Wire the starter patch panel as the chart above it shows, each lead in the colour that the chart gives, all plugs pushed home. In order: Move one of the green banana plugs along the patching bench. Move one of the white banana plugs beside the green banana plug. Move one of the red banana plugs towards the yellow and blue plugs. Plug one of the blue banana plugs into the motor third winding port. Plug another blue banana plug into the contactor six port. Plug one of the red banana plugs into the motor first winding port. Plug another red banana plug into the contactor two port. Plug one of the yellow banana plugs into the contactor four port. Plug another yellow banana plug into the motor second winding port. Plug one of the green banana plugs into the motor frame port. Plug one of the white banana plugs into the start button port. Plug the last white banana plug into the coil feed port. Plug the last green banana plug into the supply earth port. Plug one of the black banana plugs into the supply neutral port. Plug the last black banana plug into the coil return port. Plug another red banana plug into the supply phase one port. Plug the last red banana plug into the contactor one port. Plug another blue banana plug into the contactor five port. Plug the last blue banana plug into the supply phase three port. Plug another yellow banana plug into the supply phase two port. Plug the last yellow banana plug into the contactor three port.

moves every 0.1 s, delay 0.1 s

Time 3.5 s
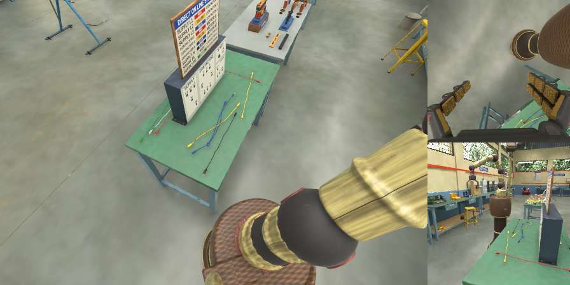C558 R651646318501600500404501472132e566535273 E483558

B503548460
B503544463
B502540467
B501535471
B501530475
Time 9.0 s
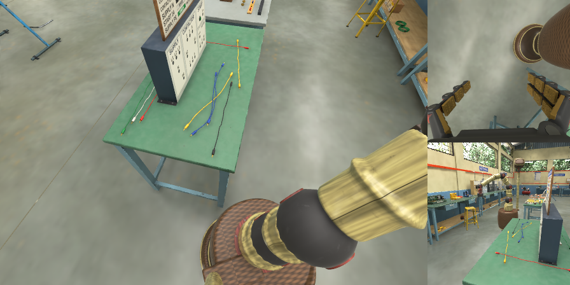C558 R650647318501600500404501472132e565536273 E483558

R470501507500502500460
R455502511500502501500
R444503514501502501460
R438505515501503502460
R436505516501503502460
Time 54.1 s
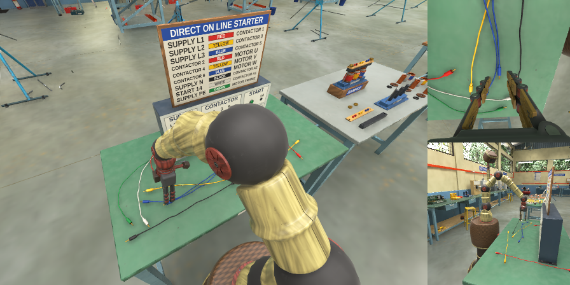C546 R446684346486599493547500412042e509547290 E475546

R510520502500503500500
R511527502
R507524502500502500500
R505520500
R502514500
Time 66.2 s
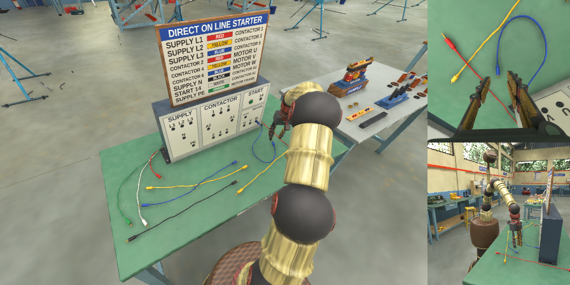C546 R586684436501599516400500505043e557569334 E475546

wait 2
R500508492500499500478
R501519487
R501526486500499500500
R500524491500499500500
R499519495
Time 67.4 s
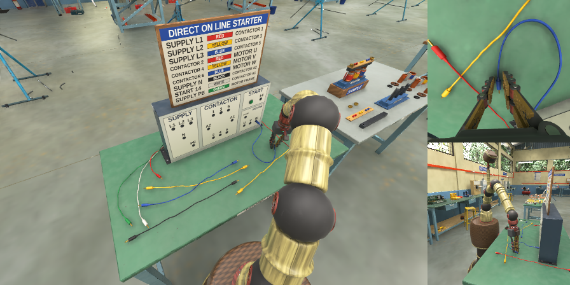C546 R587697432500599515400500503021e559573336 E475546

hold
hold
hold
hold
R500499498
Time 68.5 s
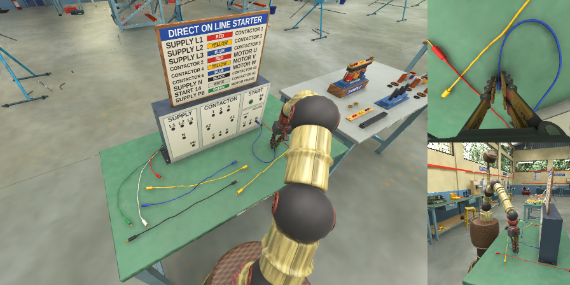C546 R587696432500599515400500503012e558572335 E475546

R501453495
R497444493500498500500
R481445490500494500500
R464455487500489500500
R447472484501484500500
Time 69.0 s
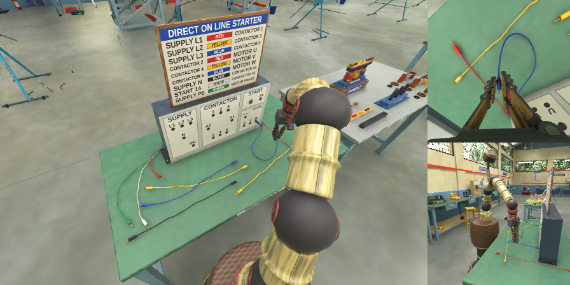C546 R580673428500599516400500495012e552560325 E475546

R438485483501481500500
R434494482501480501500
R434495484501480501500
R435500487501481501500
R436505493501483501500
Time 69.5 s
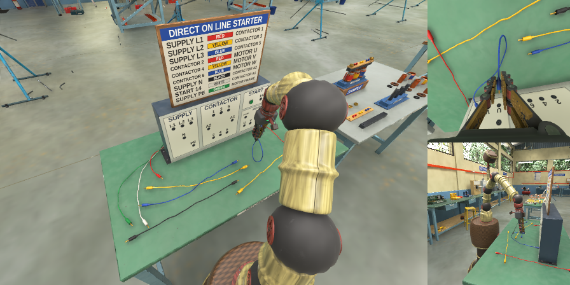C546 R549669421495598518407502463012e541552316 E475546

R443517505500488502500
R451527515500494502500
R464528521500497501500
R475520520
R485509515
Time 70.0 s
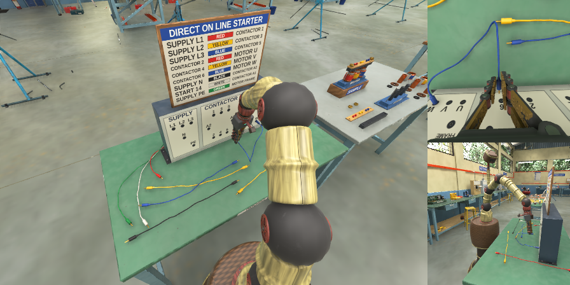C546 R527680428492598516412501452012e534559325 E475546

R491503510
R495499507
R496500504
hold
R499498500
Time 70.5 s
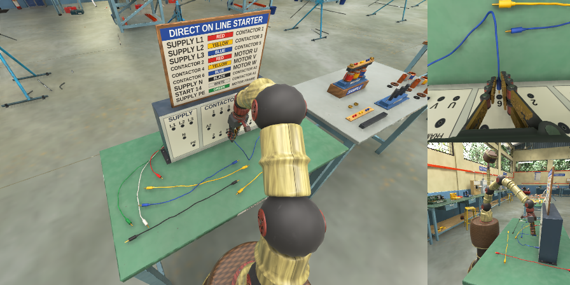C546 R524682432491598517412501452012e532561328 E475546

hold
hold
hold
R499498500
R499498501500499500500
R498497503500498500500
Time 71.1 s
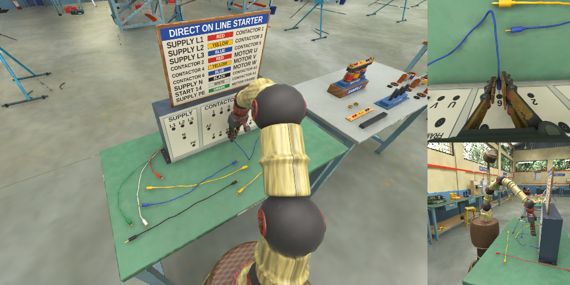C546 R524681432491598517412501452012e532561329 E475546

R498498504
R497498504
R497498504
R496497504
R496497504
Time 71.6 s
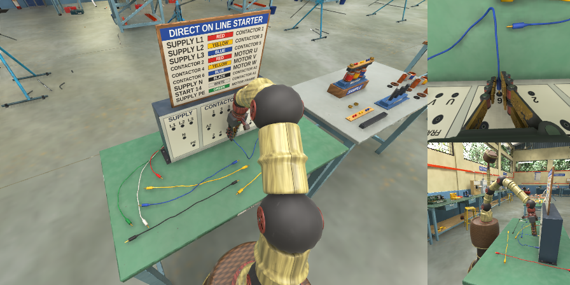C546 R523681435491598517413500450012e532563330 E475546

R496497504
R497496505
R497496505
R497495506
R496495506
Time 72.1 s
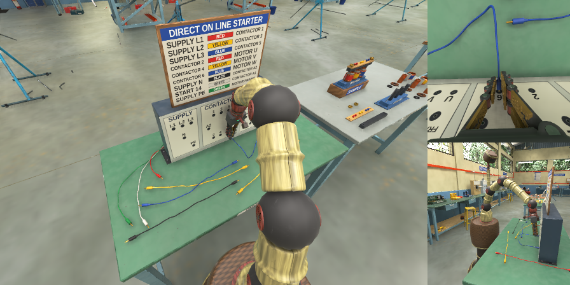C546 R522681437491598516413500450012e531564333 E475546

R496495507
R495495508
R495496508
R499498499500500500500
R500497499502500501500
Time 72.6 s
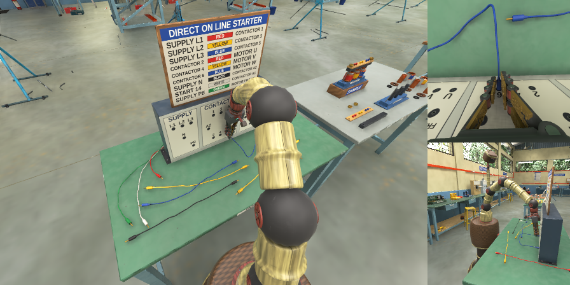C546 R520681439492599515413500450012e530565335 E475546

hold
hold
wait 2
R500498498500500500500
hold
hold
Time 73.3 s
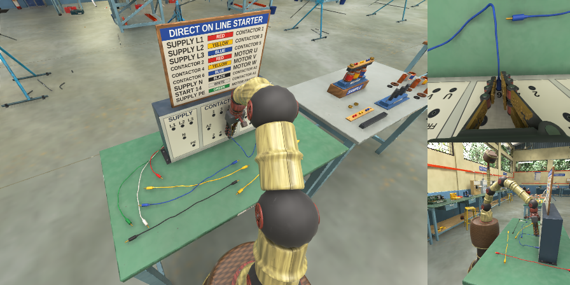C546 R521681438491598515413500451012e531565333 E475546

hold
hold
R500497498501500500515
R500496499501500500509
R501495499501500500500
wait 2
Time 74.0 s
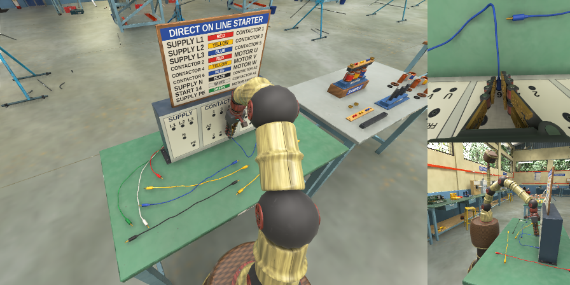C546 R521680438491598516413500450017e531564332 E475546

hold
hold
hold
hold
hold
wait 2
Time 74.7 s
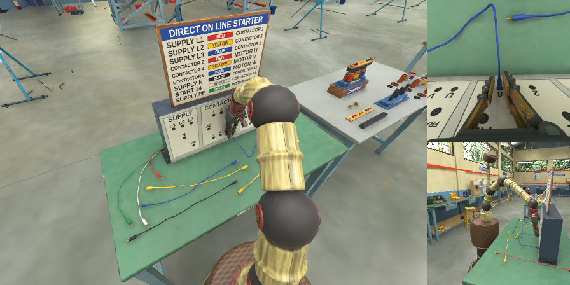C546 R521680438491598517413500451021e531564332 E475546

R503489493
R507479487501502500500
R514474481501510500500
R521478479500519500500
R527486480499529500500
R530492482499535500500
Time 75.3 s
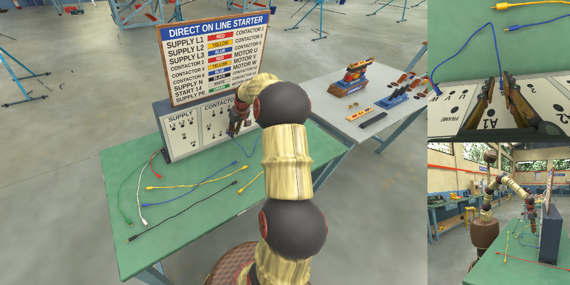C546 R528672431494598519406501467021e534556323 E475546

R531495482499539499500
R532494482499539499500
R532494482499540499500
R533494482499540500522
R532496484499539500500
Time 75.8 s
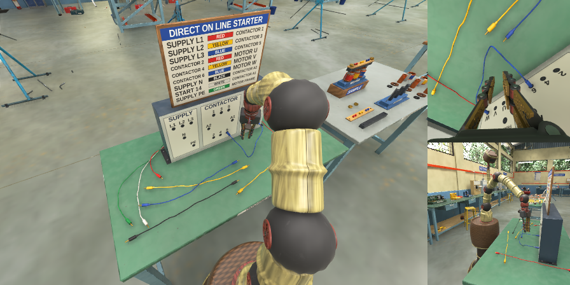C546 R544670423506598518406500534021e536552317 E475546

R533496487499539499500
R533499489499539499500
R534500492499540499500
R535501494500540500500
R535502496500540500500
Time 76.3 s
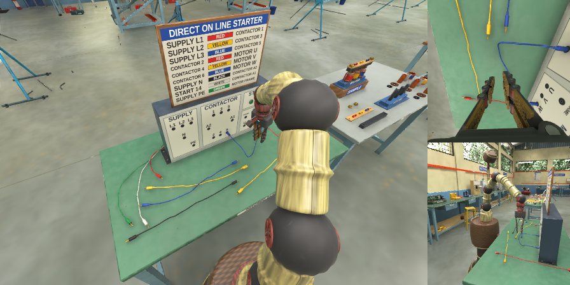C546 R561670418515598509449500586025e541554318 E475546

R536503497500539499500
R535503498500539499500
R535503497500539500500
R535503497500539500500
R535502497500539499500
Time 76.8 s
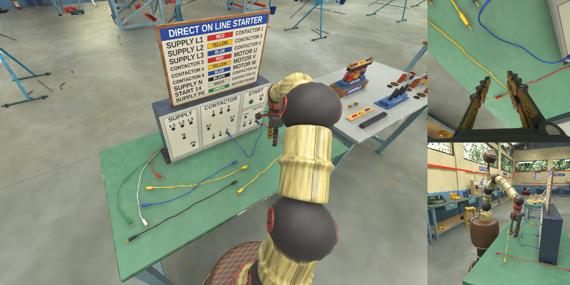C546 R580672416516599497516500599043e549559325 E475546

R534503498500539499500
R535503497500539499500
R537505497500539500500
R542508496501537500500
R545513495501533499500
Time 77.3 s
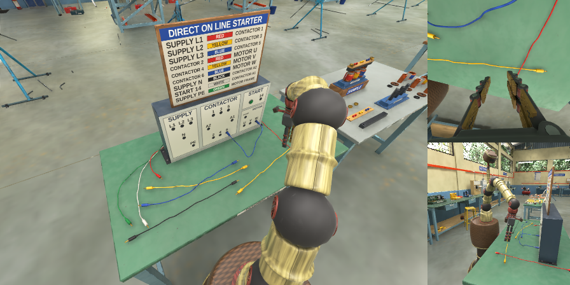C546 R598675415510599487575501566043e560568332 E475546

R541516493500523499500
R533516494500513499500
R522512495
R514507495501501499500
R507503496
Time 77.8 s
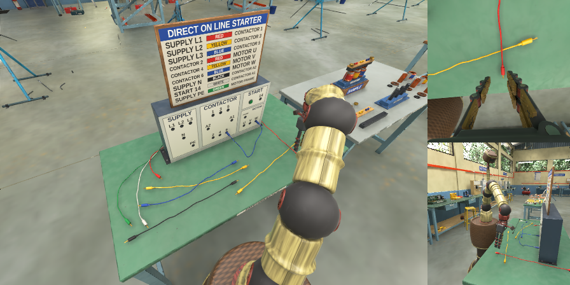C546 R615683413506599484591501541043e569574335 E475546

R504501497
R502500499
hold
hold
hold
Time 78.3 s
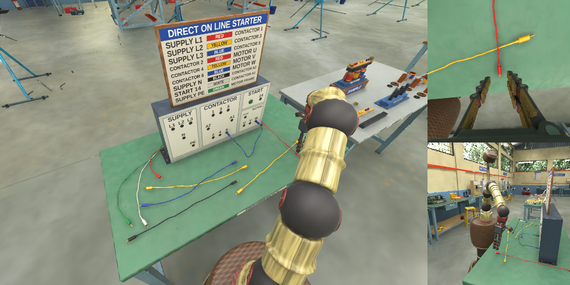C546 R617684413507599485591500541043e570575335 E475546

R497508504500499500478
R495518510501498500500
R495526511501497500500
R496524508
R497519502
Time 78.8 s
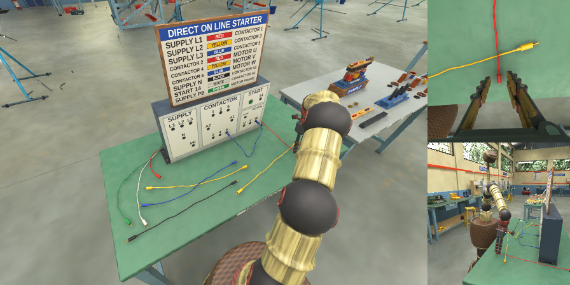C546 R615693417507599485590500544035e570580339 E475546

R499512499
R500505498
hold
R499500498500500500486
hold
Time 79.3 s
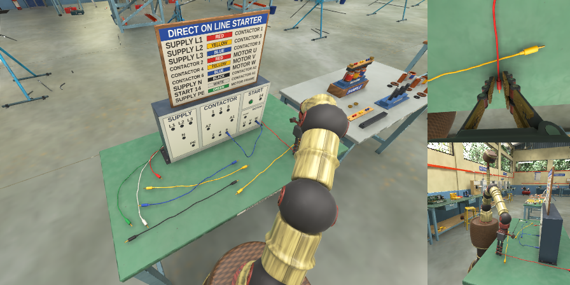C546 R615697417507599486590499544021e570582340 E475546

hold
hold
hold
hold
hold
